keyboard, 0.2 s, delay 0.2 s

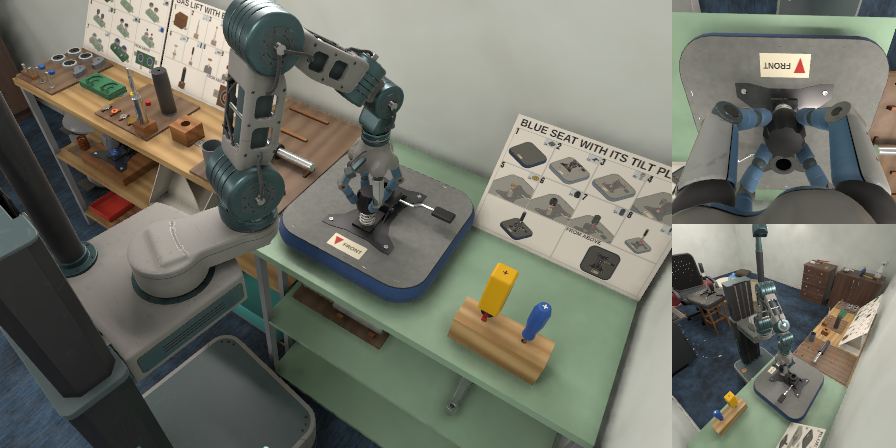R 95 762 823, 0 100 0, -20 0 98, 51, tips 0 -35 157, 35 0 157, 0 35 157, -34 0 157. Base. Camera 921, 2 72 69, 100 -2 0

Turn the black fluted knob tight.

> e24 x15 thumb 0 1 0
